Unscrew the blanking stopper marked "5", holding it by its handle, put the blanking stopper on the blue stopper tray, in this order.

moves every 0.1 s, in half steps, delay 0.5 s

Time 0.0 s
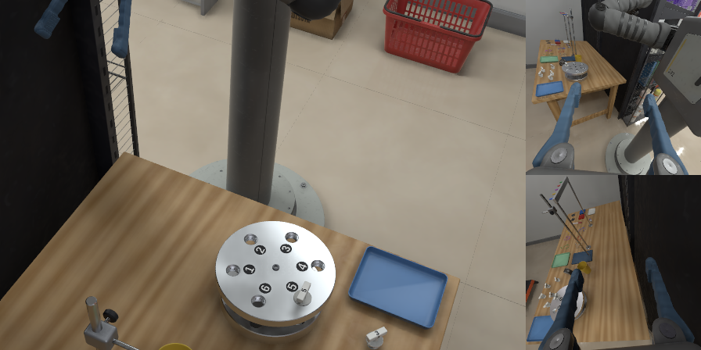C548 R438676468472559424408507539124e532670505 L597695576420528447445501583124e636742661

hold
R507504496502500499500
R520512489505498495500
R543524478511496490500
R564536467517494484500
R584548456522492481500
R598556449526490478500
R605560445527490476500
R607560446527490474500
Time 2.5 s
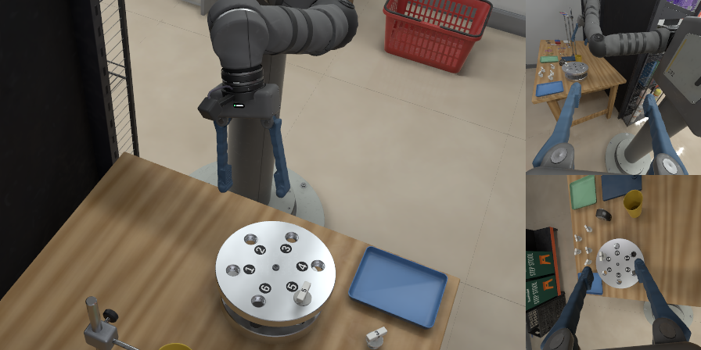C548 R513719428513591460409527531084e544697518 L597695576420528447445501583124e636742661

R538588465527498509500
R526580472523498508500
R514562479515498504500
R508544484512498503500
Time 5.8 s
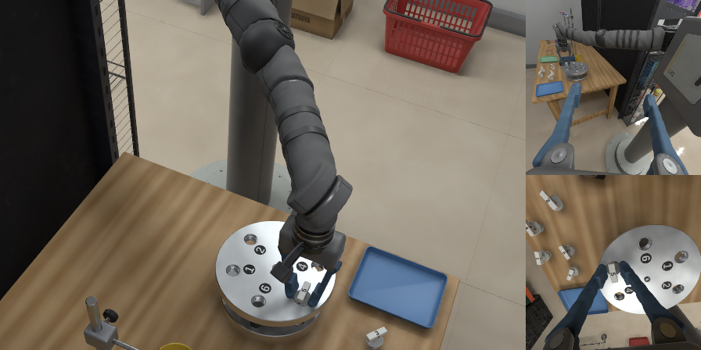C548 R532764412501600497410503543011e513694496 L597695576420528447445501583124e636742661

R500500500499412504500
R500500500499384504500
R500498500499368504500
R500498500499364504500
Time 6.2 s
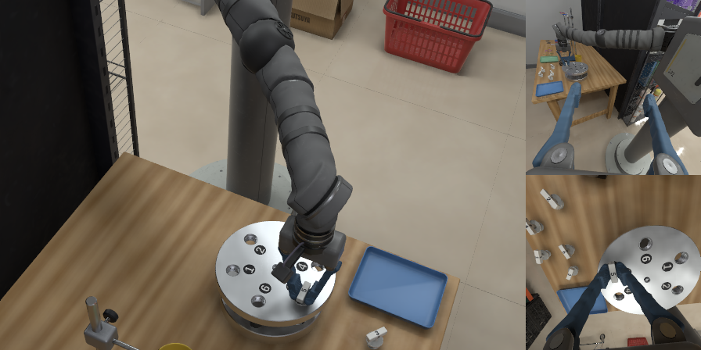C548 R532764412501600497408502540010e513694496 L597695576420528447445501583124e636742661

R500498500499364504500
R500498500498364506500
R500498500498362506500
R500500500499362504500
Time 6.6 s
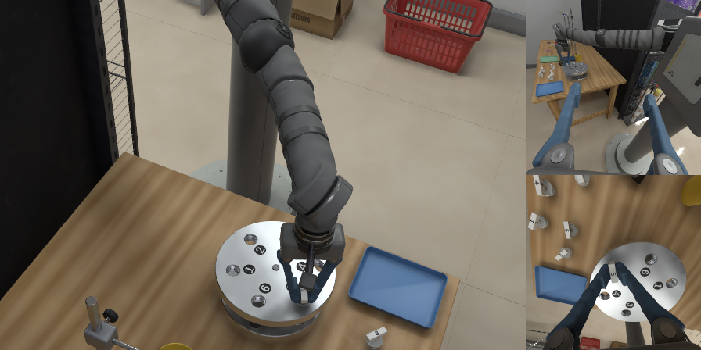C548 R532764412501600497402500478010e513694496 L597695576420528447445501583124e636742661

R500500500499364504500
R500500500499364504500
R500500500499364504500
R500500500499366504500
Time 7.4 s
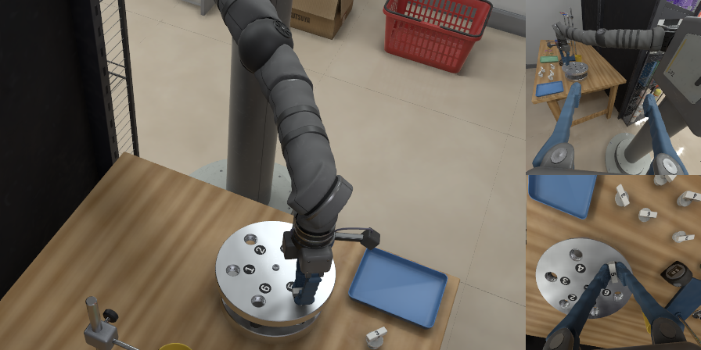C548 R532764412501600497531497405010e513693495 L597695576420528447445501583124e636742661

R500500500500492500540
R500500500500498500532
hold
hold
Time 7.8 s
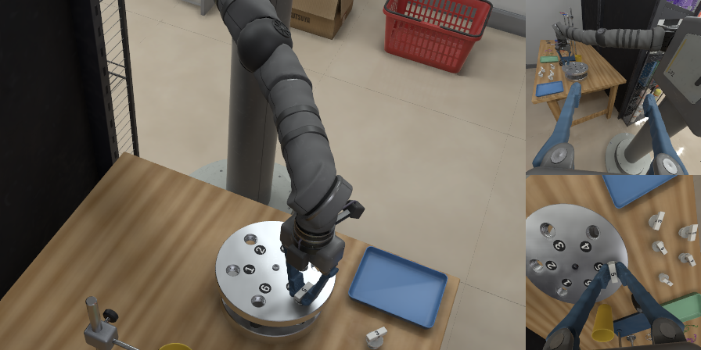C548 R532763412501600497579497439010e512693495 L597695576420528447445501583124e636742661

hold
hold
hold
R500500500501528498500
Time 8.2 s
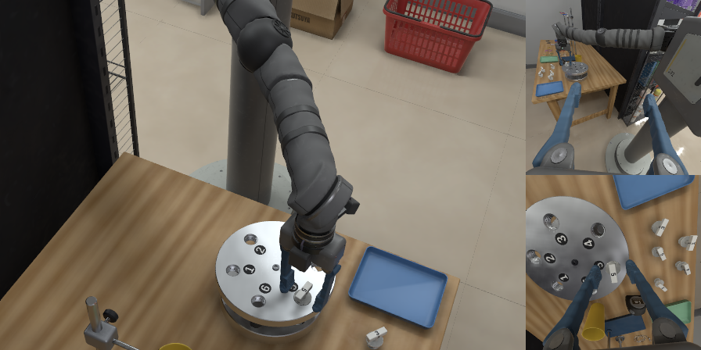C548 R532764412501600497582497443050e512693495 L597695576420528447445501583124e636742661

R500500500501558498500
R500500500501594496500
R500500500501616496500
R500500500501630496500
R500500500501636496500
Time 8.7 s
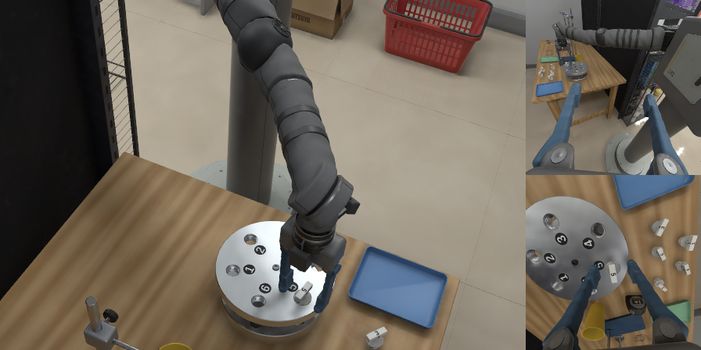C548 R532763412501600497581497442056e512693495 L597695576420528447445501583124e636742661

R500500500501636496500
R500500500501636496500
R500500500501636496500
R500500500501638496500
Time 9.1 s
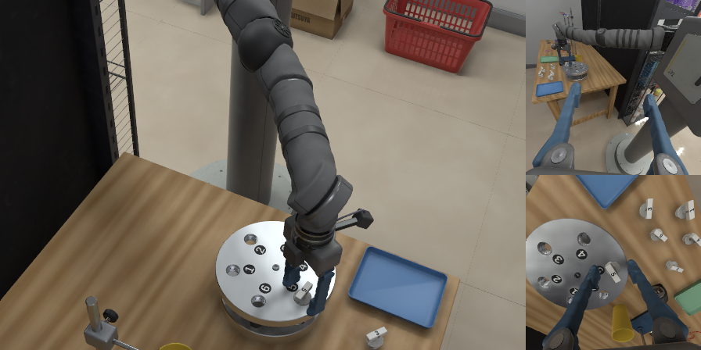C548 R532763412501600497537497407056e513693495 L597695576420528447445501583124e636742661

R500500500502638494500
R500500500501636496500
R500500500501636496500
R500500500501636496500
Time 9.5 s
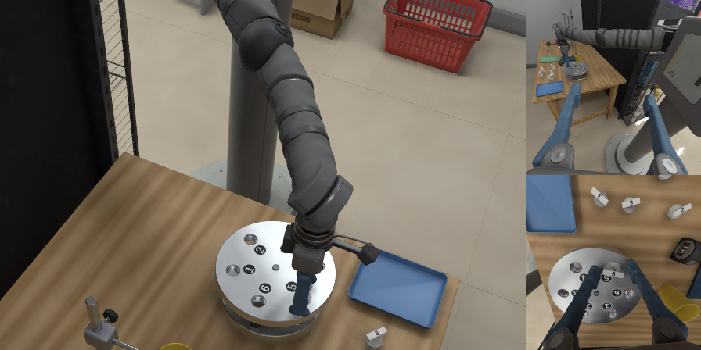C548 R532764412501600497456498410056e513693495 L597695576420528447445501583124e636742661

R500500500501636496500
R500500500501636496500
R500500500501636496500
R502500501501638496500
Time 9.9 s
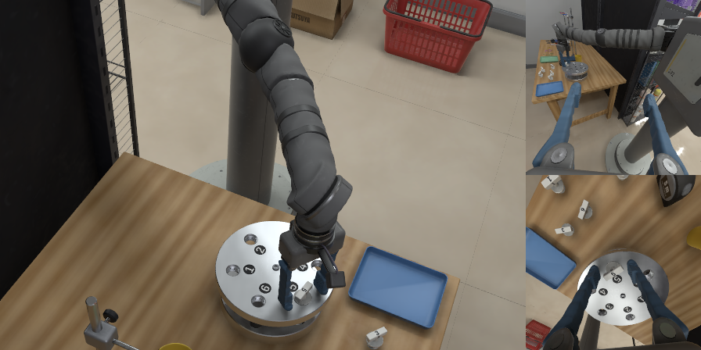C548 R532764412501600497404500473056e513693495 L597695576420528447445501583124e636742661

R502500501502636494500
R500500500502636494500
R500500500502636494500
R500500500501636496500
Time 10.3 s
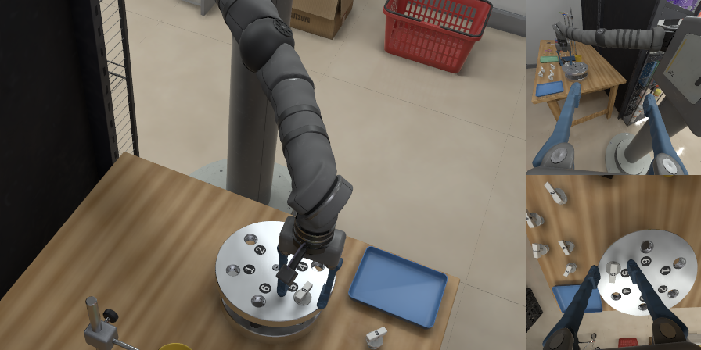C548 R532763412501600497415502553056e513693496 L597695576420528447445501583124e636742661

R500500500501636496500
R500500500501638496500
R500500500502638494500
R500500500502636494500
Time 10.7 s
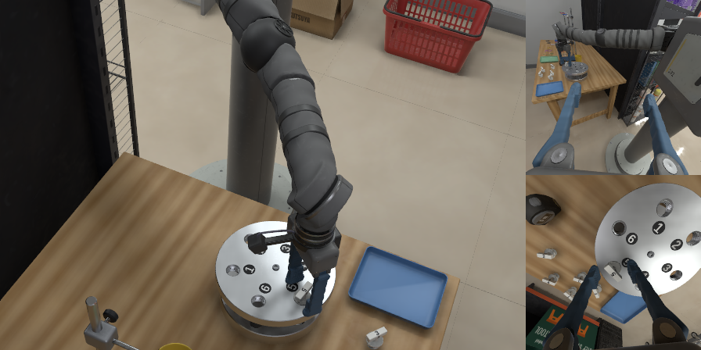C548 R532763412501600497483504598056e514693496 L597695576420528447445501583124e636742661

R500500500503636495500
R500500500503634497474
R498498499501618496500
R500500500501594496500
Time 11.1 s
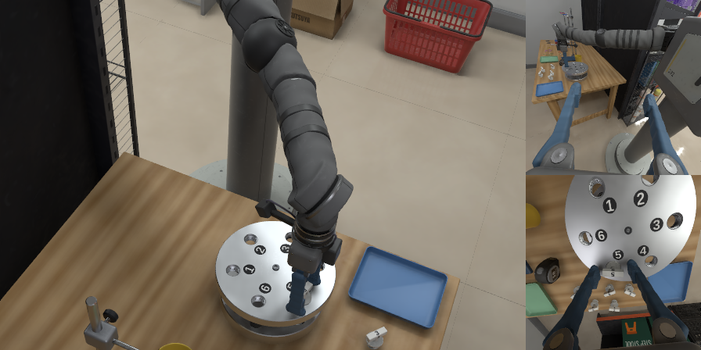C548 R532764412501600496562502579056e514694496 L597695576420528447445501583124e636742661

R500502500501558498500
R498500499500528500500
R500500500
R502500501500502500470
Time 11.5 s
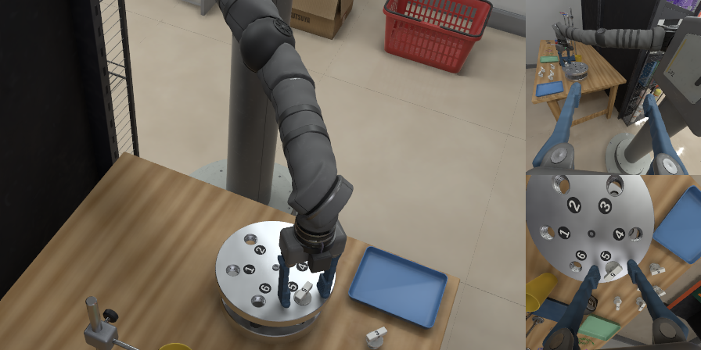C548 R532763412501600497600499508056e513693495 L597695576420528447445501583124e636742661

hold
hold
hold
R500498500500496500500
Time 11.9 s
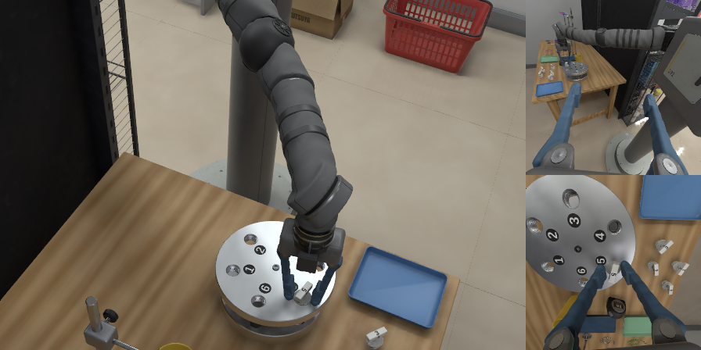C548 R532763412501600497597498474030e514693496 L597695576420528447445501583124e636742661

R500498500500472500500
R500498500499442502500
R500498500499408504500
R500498500499384504500
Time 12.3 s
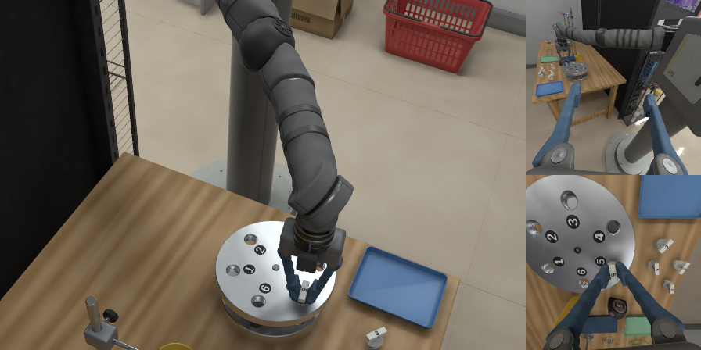C548 R532764412501600497597498474010e513693495 L597695576420528447445501583124e636742661

R500498500499372504500
R500498500499366504500
R500498500498364506500e499508502
R500498500497362505500
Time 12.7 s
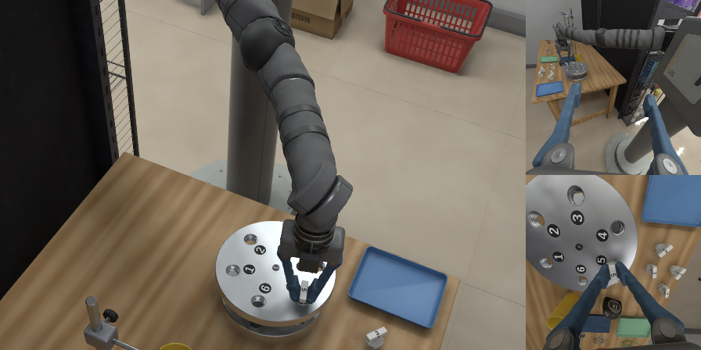C548 R532764412501600497600499495010e513693496 L597695576420528447445501583124e636742661

R500498500498362506500
R500498500499364504500
R500498500499364504500
R500498500499364504500
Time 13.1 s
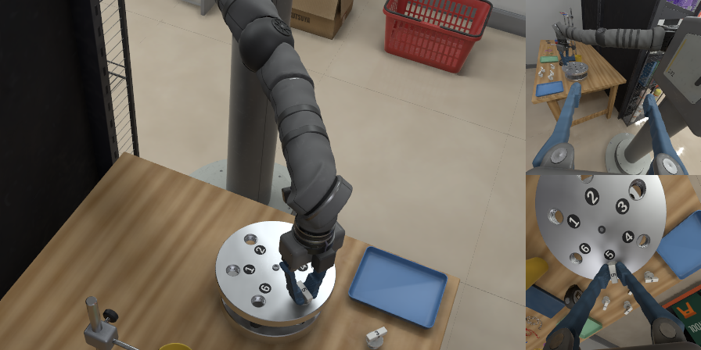C548 R532764412501600497574501567010e513693495 L597695576420528447445501583124e636742661

R500498500498362506500
R500498500498362506500
R500498500497364503500
R500498500499364504500
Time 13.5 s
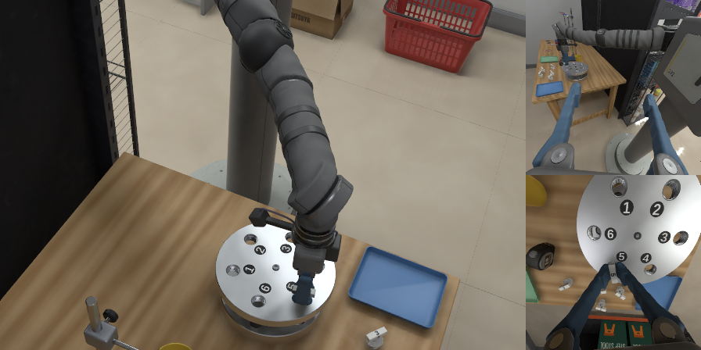C548 R532763412501600497500503600010e513693495 L597695576420528447445501583124e636742661

R500498500499364504500
R500498500498362506500
R500498500497362503500
R500498500497364503500
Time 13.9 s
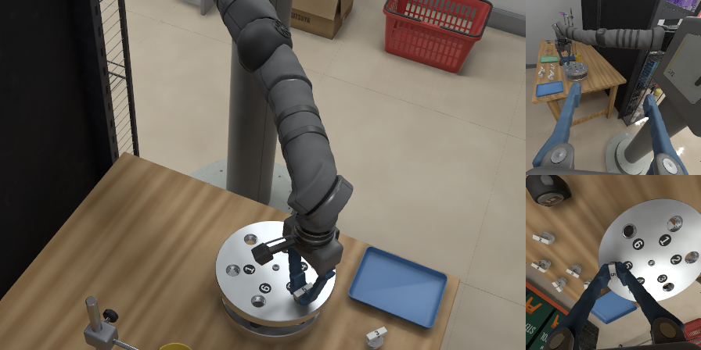C548 R532763412501600497426503567010e512693495 L597695576420528447445501583124e636742661

R500498500499364504500
R500498500498364506500
R500498500498362506500
R500498500499362504500
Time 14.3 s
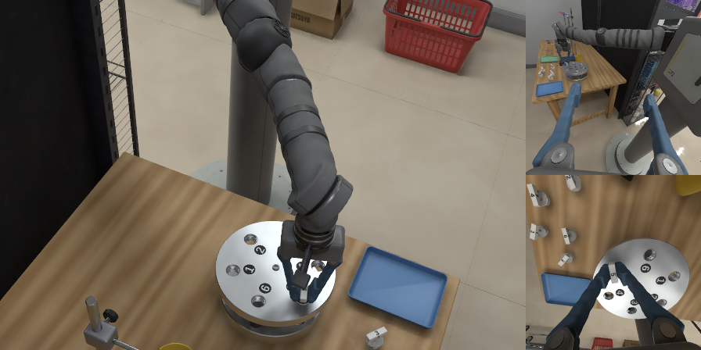C548 R532763412501600497401501490010e513693495 L597695576420528447445501583124e636742661

R500498500499362504500
R500498500499364504500
R500498500497364503500
R500498500499366504500
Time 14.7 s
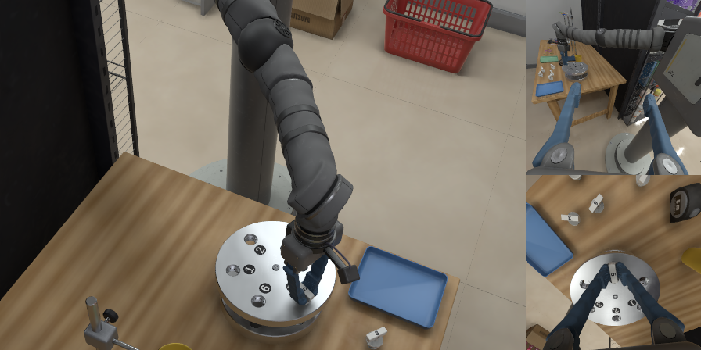C548 R532763412501600497440498420010e513693495 L597695576420528447445501583124e636742661

R500500500499382504500
R500500500499404504540
R500500500499440502540
R500500500499472502540
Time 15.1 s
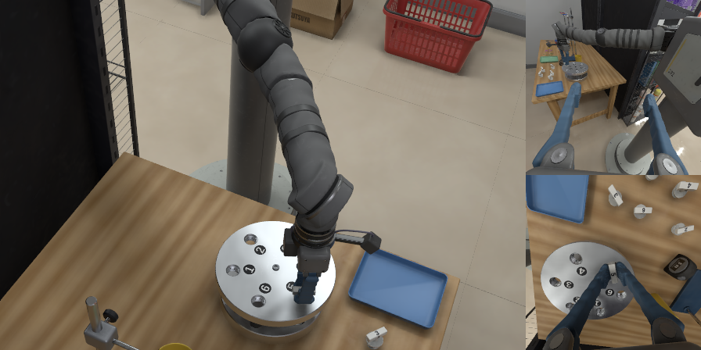C548 R532763412501600497520497402010e513693495 L597695576420528447445501583124e636742661

R500500500499492502540
R500500500500498500539
R500500500500500500500
hold
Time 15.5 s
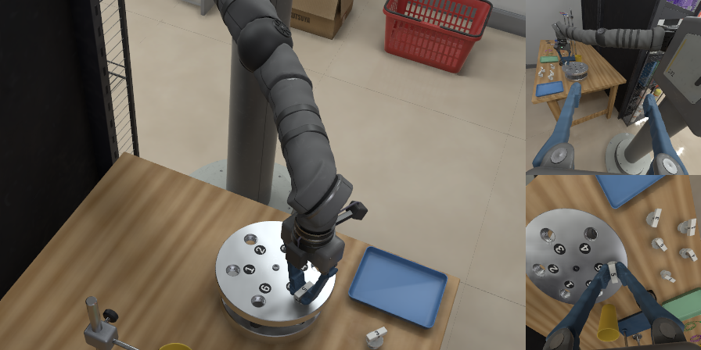C548 R532763412501600497577497437010e513693495 L597695576420528447445501583124e636742661

hold
hold
hold
R500500500500528500500
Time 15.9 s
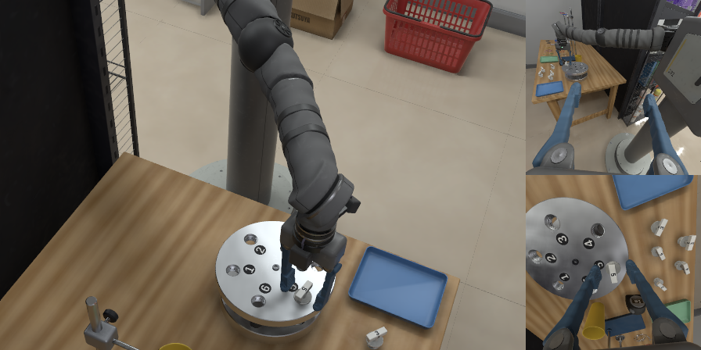C548 R532763412501600497582497442056e512693495 L597695576420528447445501583124e636742661

R500500500501558498500
R500500500501592496500
R500500500501616496500
R500500500501630496500
R500500500501636496500
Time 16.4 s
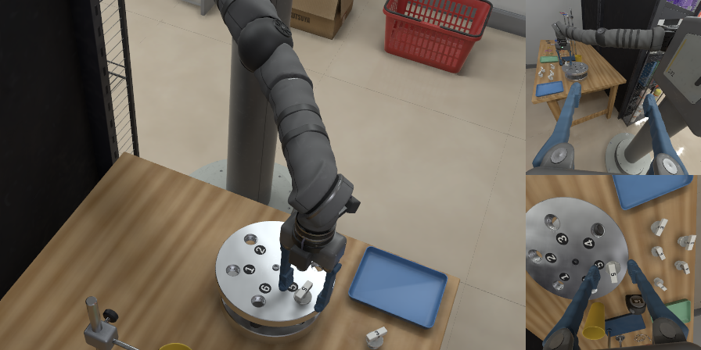C548 R532763412501600497579497439056e513693495 L597695576420528447445501583124e636742661

R500500500501636496500
R500500500501636496500
R500500500501636496500
R500500500501636496500
